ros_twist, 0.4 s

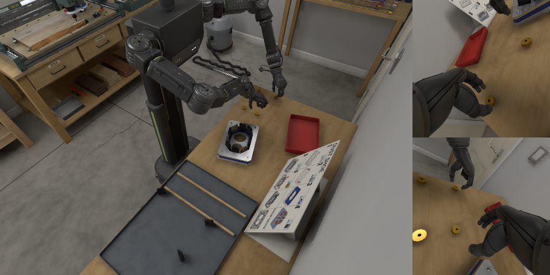R 436 156 950, -1 1 -100, 73 68 0, 44, tips 13 11 104, 20 68 106, 6 68 105, -9 34 53, -19 34 48. L 452 369 894, 0 1 -100, -87 49 0, 35, tips 13 -16 104, 20 -62 105, 5 -64 105, -8 -34 51, -18 -34 46. Base. Camera 823 -736 1873, -41 48 -78, 80 59 -5

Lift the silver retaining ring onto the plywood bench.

right_twist: {linear: {x: 0.046, y: -0.248, z: 0.012}, angular: {x: 0.25, y: 0.23, z: -0.46}}
right_gripper: {position: 0.050}
right_thumb: {thumb_x: 0.000, thumb_y: 0.000, thumb_z: 0.000}
right_index: {index_x: 0.000, index_y: 0.000, index_z: 0.000}
right_middle: {middle_x: 0.000, middle_y: 0.000, middle_z: 0.000}
right_ring: {ring_x: 0.000, ring_y: 0.000, ring_z: 0.002}
right_little: {little_x: 0.000, little_y: 0.001, little_z: 0.003}
left_twist: {linear: {x: -0.022, y: -0.126, z: 0.011}, angular: {x: -0.17, y: 0.09, z: 0.43}}
left_gripper: {position: 0.050}
left_thumb: {thumb_x: -0.001, thumb_y: 0.007, thumb_z: 0.000}
left_index: {index_x: 0.000, index_y: -0.007, index_z: 0.000}
left_middle: {middle_x: 0.000, middle_y: -0.006, middle_z: 0.000}
left_ring: {ring_x: 0.000, ring_y: 0.000, ring_z: 0.005}
left_little: {little_x: -0.001, little_y: 0.000, little_z: 0.002}
cmd_vel: {linear: {x: 0.000, y: 0.000}, angular: {z: 0.000}}
